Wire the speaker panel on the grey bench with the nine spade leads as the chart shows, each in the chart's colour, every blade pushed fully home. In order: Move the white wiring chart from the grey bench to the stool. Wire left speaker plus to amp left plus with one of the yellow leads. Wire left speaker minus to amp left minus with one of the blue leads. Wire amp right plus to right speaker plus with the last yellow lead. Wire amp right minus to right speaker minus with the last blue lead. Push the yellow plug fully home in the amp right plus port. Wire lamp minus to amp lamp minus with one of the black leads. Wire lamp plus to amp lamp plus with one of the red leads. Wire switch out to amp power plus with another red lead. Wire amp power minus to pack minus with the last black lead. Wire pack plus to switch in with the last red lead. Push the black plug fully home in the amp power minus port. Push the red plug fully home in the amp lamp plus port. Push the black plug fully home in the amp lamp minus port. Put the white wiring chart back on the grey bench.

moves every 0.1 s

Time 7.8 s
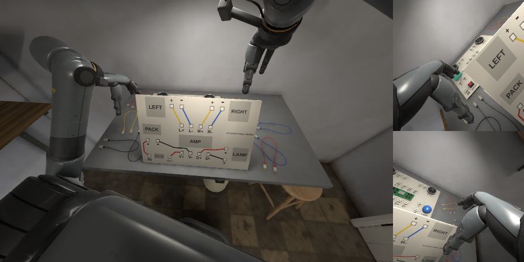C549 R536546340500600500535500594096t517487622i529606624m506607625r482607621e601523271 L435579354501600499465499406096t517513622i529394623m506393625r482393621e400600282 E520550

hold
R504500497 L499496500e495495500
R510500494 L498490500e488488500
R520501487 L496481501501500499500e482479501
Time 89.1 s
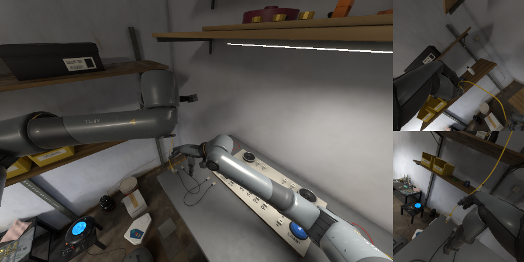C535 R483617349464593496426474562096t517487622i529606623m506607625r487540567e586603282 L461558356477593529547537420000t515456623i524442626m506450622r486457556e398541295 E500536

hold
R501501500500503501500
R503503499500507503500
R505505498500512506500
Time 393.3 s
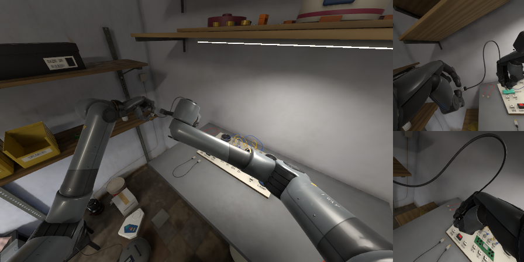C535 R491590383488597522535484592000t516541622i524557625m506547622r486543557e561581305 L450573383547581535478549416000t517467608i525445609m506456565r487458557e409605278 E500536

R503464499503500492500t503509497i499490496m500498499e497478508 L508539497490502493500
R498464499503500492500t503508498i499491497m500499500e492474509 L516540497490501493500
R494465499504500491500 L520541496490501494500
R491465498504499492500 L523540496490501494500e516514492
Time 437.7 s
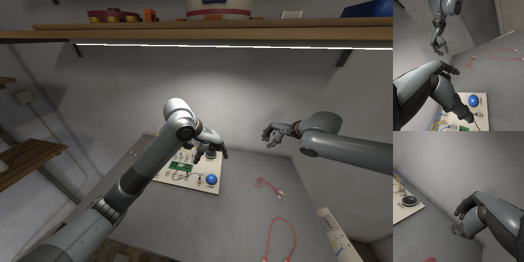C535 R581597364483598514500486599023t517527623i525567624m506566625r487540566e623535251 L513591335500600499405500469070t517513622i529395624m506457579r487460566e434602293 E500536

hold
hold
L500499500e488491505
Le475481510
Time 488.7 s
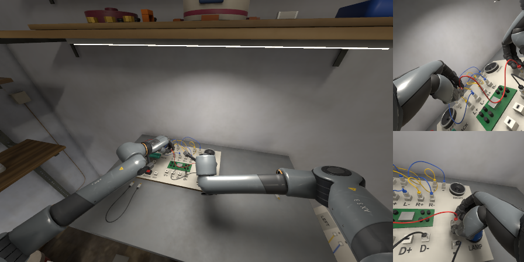C535 R506639358468594514563510577023t516527624i525567624m506566624r487540566e588578297 L466621376530587539447550431000t516460623i524445625m506456622r486457556e390597266 E500536

R503490497 L502493497497497499500
R506484495 L503487495495494498500
R510476493500500499500 L505482492491490497500
R512467490501499499500e516482496 L507478489487486496500
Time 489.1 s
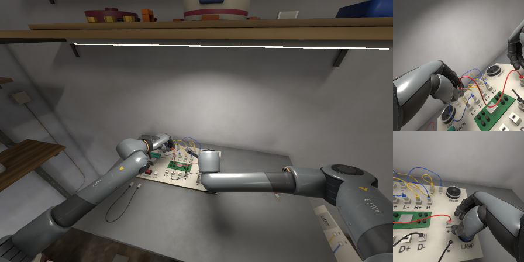C535 R509630356469594515563509577023t516527624i525567624m506566624r487540566e592575296 L468615373529590533457543421000t516460623i524445625m506456622r486457556e392599265 E500536

R514459490503496497500e518477495 L509478487485483495500
R514452492505492495500e518473494 L510483486484482494500
R511453495507488492500e518473493 L510490485483482494500
R508459499510484490500e516476492 L509496484482482494500
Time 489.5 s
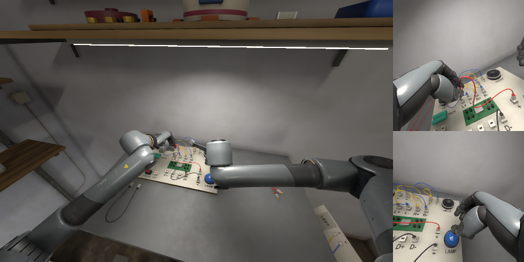C535 R515611353475595520552496585023t516527624i525567624m506566624r487540566e599565294 L472609366530594519484524404000t516460623i524445625m506456622r486457556e397603269 E500536

R506470502512482489500e514481491 L509502485483482495500
R505482503512481488500 L510508486483482495500
R505492502512480488500 L509518487484483495500
R505499502513480489500 L508528488485484495500
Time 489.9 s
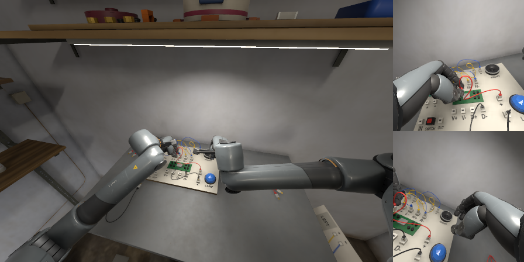C535 R517604354485594531523473593023t516527624i525567624m506566624r487540566e605558289 L475614360535594504511501401000t516460623i524445625m506456622r486457556e404607272 E500536

R505508502513481489500 L506536490487486496500
R505518502512481489500 L504540492490490497500e508511492
R504527502511483490500 L502538495494494498500e503508491
R504533502509486492500 L501530497497496499500
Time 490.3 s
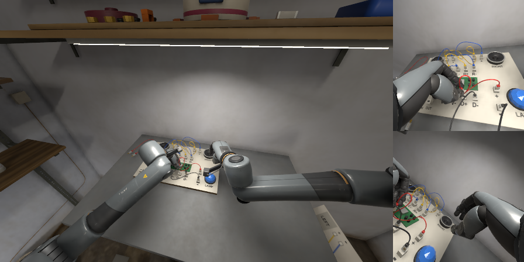C535 R519612356490589544492455589023t516527624i525567624m506566624r487540566e610560284 L477630357538592497524487404000t516460623i524445625m506456622r486457556e408612268 E500536

R503531501507489495500e503510494 L500521499
R502523500504493497500e502508496 L500512500
R501513499502496498500e502505497 L500506500
R501506499e500502499
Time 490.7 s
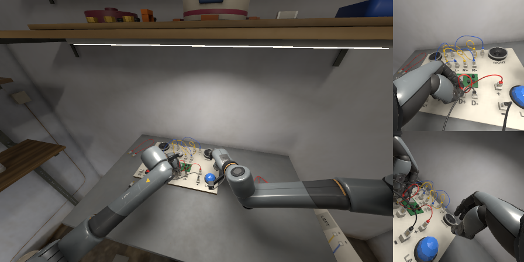C535 R520620356490587548482451585023t516527624i525567624m506566624r487540566e610564282 L477635357538592497525487404000t516460623i524445625m506456622r486457556e409613266 E500536

R500501500
hold
hold
L500500500
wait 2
L500501500501500500500
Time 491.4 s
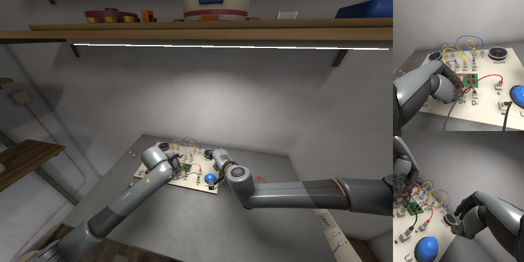C535 R520621356490587548482451585023t516527624i525567624m506566624r487540566e611564282 L477635357538592497525487404000t516460623i524445625m506456622r486457556e409613266 E500536

L499502500502500500500
L499502500502500501500
L499502500502500501500
L500503500
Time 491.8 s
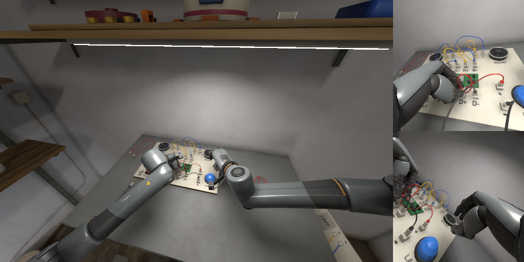C535 R520621356490587548482451585023t516527624i525567624m506566624r487540566e611564282 L477636357538593500525490404000t516460623i524445625m506456622r486457556e408613265 E500536

L500503499501500500500
L500503500
hold
L500502500
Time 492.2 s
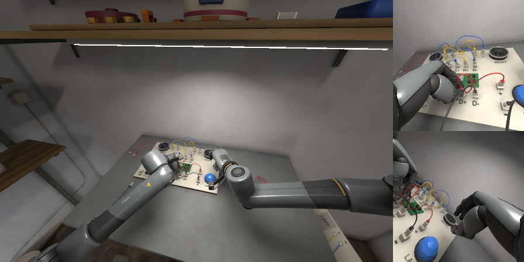C535 R520621356490587548482451585023t516527624i525567624m506566624r487540566e611564282 L477637357538593501525491404000t516460623i524445625m506456622r486457556e408614265 E500536

hold
hold
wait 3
L499504500
L500506500
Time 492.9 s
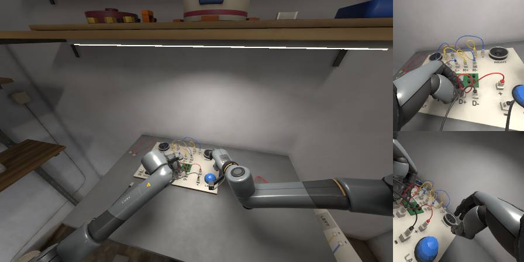C535 R520621356490587548482451585023t516527624i525567624m506566624r487540566e611564282 L477637357538593501525491404000t516460623i524445625m506456622r486457556e408614264 E500536

L500508499
L500509499
L499510500
L499511500
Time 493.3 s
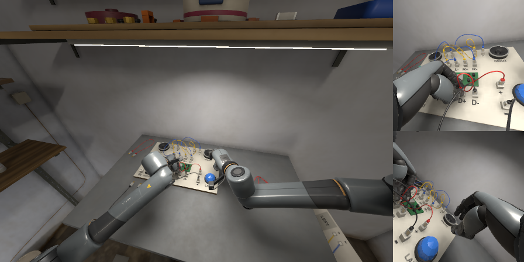C535 R520621356490587548482451585023t516527624i525567624m506566624r487540566e610564282 L477638357538593501525491404000t516460623i524445625m506456622r486457556e408614264 E500536

L499511500
L500513500
L500515500
L500501502499500500500
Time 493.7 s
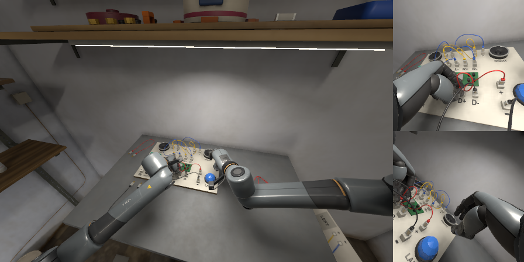C535 R520621356490587548482451585023t516527624i525567624m506566624r487540566e611565283 L477639358538592502525492404000t516460623i524445625m506456622r486457556e408615264 E500536

L500501501
hold
hold
hold
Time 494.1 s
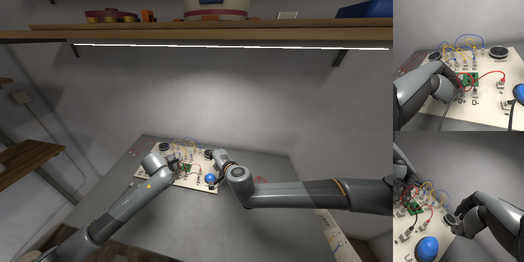C535 R520621356490587548482451585023t516527624i525567624m506566624r487540566e611564282 L477638357539592501525491404000t516460623i524445625m506456622r486457556e408614263 E500536

hold
hold
L500500501
hold
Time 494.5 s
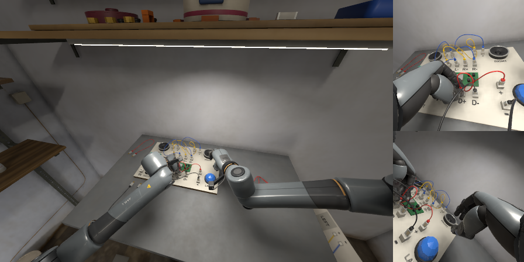C535 R520621356490587548482451585023t516527624i525567624m506566624r487540566e611564282 L477638357538592501525491404000t516460623i524445625m506456622r486457556e409614264 E500536

hold
L500501500
L500500500
hold
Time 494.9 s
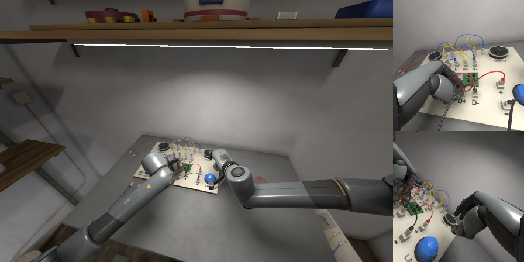C535 R520621356490587548482451585023t516527624i525567624m506566624r487540566e611564282 L477638357538592501525491404000t516460623i524444625m506456622r486457556e408614263 E500536

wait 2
R500499500 Lt504476489i499515494m500508495
R500494498 L500501500t502488496i499508498m500504498
R499486496 Lt500501500i500500499m500500499
R501477494 L499499500i500499500m500499500
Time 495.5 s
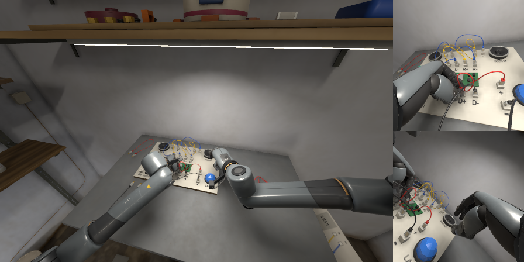C535 R520618355490587548482451585023t516527624i525567624m506566624r487540566e611563282 L477638357538592501525491404000t516461623i524444626m506455623r486457556e408614263 E500536

R505470494499501500500 L497496499t500501500i500499500m500499500
R514468496497501501500 L495489498t500501500i500498500m500498500
R525471499494502502500e516468477 L492482497t499503500i500498500m500497500
R538477505492503503500e516465470 L489473496t499509500i501492499m500485501r500502504
